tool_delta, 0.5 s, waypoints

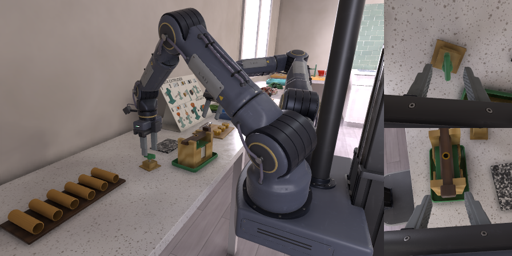R 81 266 985, -32 81 -49, -83 1 56, 50. L -154 362 842, 1 100 0, 46 0 89, 48. Base. Camera 432, 0 31 95, 100 -1 0

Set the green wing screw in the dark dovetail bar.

R500500500500500500500 L500499523500501501500 B500500500
